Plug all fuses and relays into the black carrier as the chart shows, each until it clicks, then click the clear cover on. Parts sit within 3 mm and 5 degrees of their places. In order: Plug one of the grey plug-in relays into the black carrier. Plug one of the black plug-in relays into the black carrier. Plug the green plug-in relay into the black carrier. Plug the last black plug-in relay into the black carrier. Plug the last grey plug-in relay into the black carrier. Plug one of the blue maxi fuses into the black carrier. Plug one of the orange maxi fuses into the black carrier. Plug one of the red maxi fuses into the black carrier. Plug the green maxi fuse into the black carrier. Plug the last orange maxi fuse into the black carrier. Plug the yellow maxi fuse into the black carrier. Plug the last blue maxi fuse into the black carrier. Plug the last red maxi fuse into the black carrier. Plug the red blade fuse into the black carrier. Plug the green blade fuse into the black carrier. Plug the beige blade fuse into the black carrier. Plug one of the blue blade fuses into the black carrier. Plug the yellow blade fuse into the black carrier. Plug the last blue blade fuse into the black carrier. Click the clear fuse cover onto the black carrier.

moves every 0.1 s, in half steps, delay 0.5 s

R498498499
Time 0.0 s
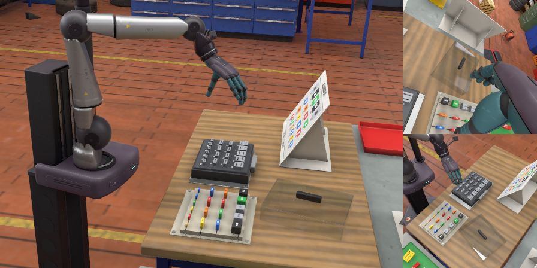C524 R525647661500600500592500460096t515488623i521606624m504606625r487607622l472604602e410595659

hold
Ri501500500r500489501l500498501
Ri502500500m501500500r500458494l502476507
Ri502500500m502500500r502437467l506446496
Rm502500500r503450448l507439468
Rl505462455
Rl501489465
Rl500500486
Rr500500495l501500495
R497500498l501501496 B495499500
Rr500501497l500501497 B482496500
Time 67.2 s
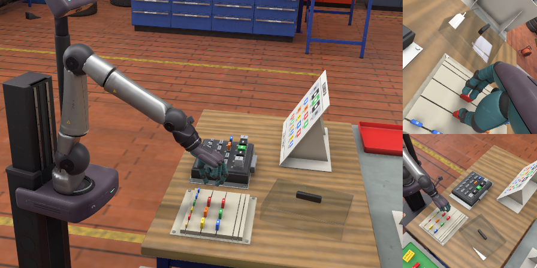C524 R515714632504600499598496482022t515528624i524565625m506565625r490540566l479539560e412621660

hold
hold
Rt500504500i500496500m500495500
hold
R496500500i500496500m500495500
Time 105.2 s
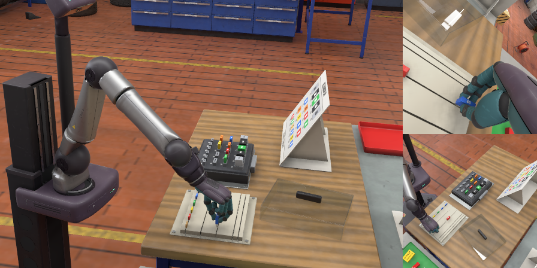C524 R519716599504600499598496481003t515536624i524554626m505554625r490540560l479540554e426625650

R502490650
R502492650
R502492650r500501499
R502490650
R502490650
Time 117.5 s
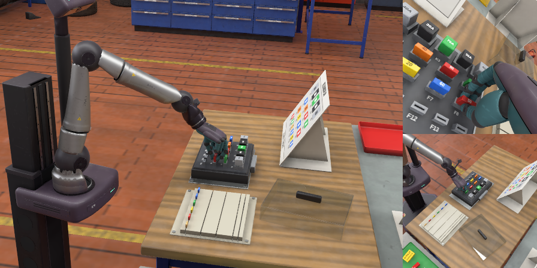C524 R520714686504600499598496481005t515536624i523556626m507556625r490543556l478541551e414622675

R463500381l500499503
R460508370500502500500r500500504l500501503
R460512367r500500502l500500503
R458512366r500500502
R458512366r500500502l500500502
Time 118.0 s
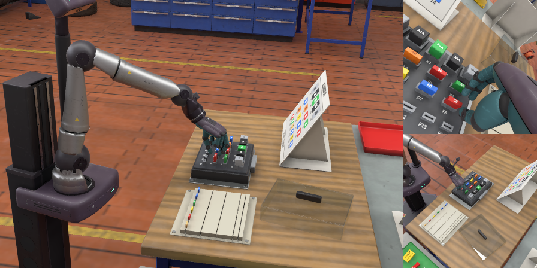C524 R519706680504600499598496481021t514528624i523565625m507564625r490541559l479539554e408620669

R458512366l501500501
R459514365l501500501
R459512365500502500500
R459514365
R459514365
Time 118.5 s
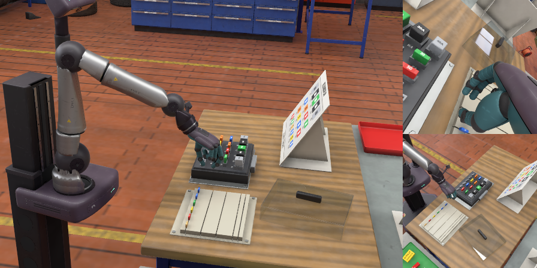C524 R512708655504600499598496480022t515529624i523565625m506565625r490540565l478539558e402620664

R461514368
R464514377
R472520402500500500500
R478526431
R486522461
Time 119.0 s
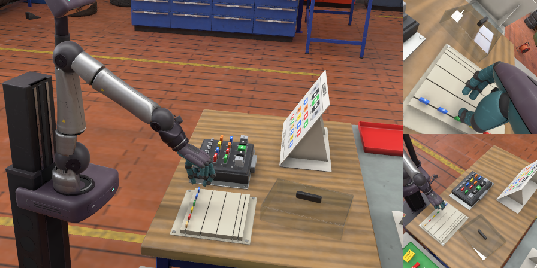C524 R504711629504600499598496479022t515529624i523565625m506565625r490541566l479539559e403620663

hold
hold
hold
R498500499
hold
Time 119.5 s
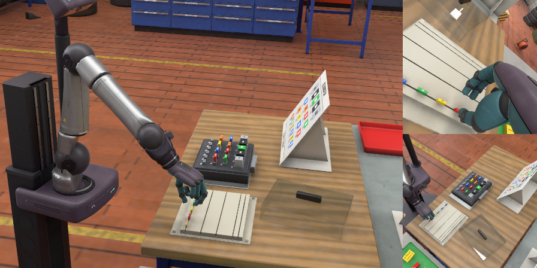C524 R498715608503600500598497479022t515529624i523565625m506565625r490541566l479539559e412621662

hold
Rt500496501i500506501m500497498
Rt500484503i498519503m499485486
Rt500470501i495531500m499478467
Rt500466498i495532497m500482460
Rt501475496i494521495m501494469
Ri496510497m501499485
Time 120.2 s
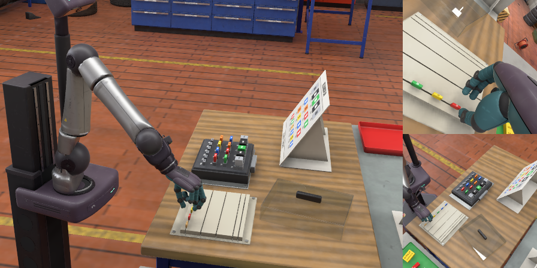C524 R498716607503600499598497479023t514528624i523566626m506564625r490541566l479539559e412621661

Rm501500495
Rm500501496
Rt500499500
hold
R497500501t500514502i500486502m500500499
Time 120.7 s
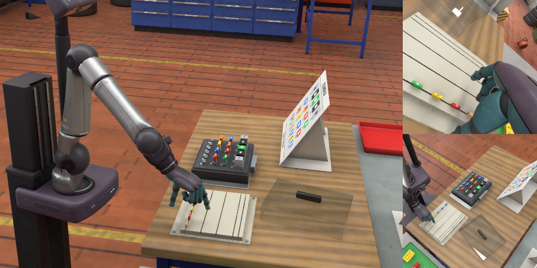C524 R498716607503600499598497479069t515490623i516605624m506542579r490541566l479539559e412621661

R497506501t500517502i500482502
R497514501t500515501i500485501
R498520499t500510500i500489500e517504503
R498522499t500511500i500489500e520504502
R498522499t500512500i500489500
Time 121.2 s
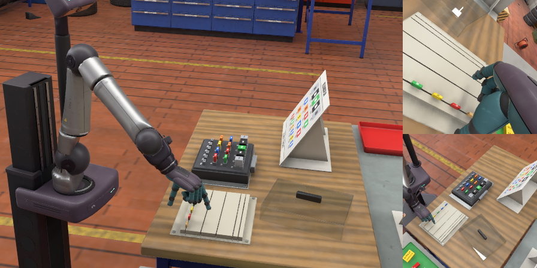C524 R498716607503600499598497479067t515491624i515602625m506543575r490541566l479539559e412621661

R499522502t500510500i500488500
R497522501t500509500i500488500
R497522501t500508500i500494500
R498522499t500509500i500495500
R498520499t500504499i500493499m500500499r500500499
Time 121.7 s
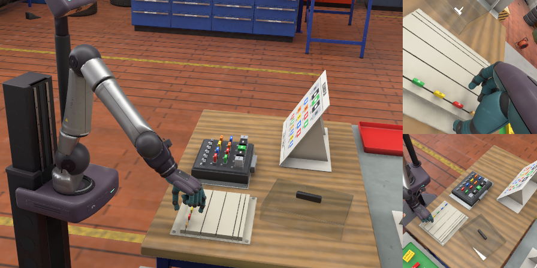C524 R498719607503600499598497479033t515513625i515579626m506543574r490541566l479539559e415621661

R498514499i500498500m500501500r500499500
Rt500502500
Ri500501500m500500501
hold
Ri499500500r500501500
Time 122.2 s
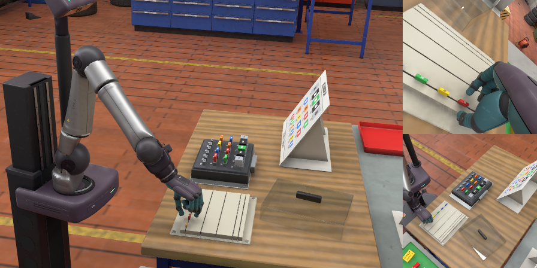C524 R498724607503600499598497479014t515526625i516567626m506543574r490541566l479539559e418622661

hold
Rt500506500i500495500
hold
Rt500506500i501494500
Rt499505500i500495500
Rt499505500i500495500
Rt499500500i500494500
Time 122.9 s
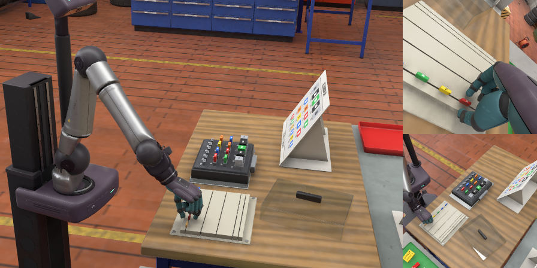C524 R498725607503600499598497479012t516528625i515567626m506543575r490540566l479539559e419622660

Rt500500499i501494500
Ri501494500
R497492501t500507498i500497498m500500499
R498474503t501511498i501494497m500500497r500500498l500500498
R499454513t501512497i501493496r500500497
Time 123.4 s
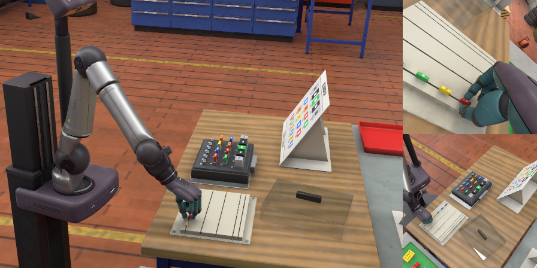C524 R498725607503600499598497479001t515535625i516558626m506543575r490540566l479539559e418622660

R504438540i502490496m500500497r500500497l501500497
R510436571500502500500m500500497r500500497
R516448602m500500497r500500497l501501498
R519464625500504500500m500500497r500500497l500500498
R522478636
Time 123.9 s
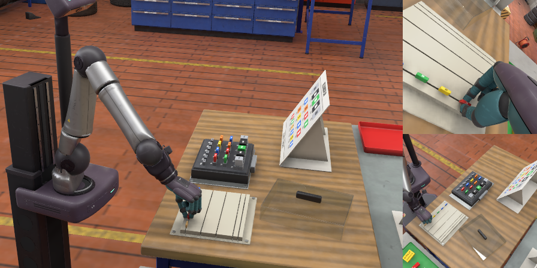C524 R498723607503600499598497479000t515538624i516554625m506543573r490540565l479540558e416622661

R524484641m500500497r500500497l500500498
R524488644500502500500
R524488644m500500497r500501497l500501498
R524488644500504500500
R524488644m500501498l500501498
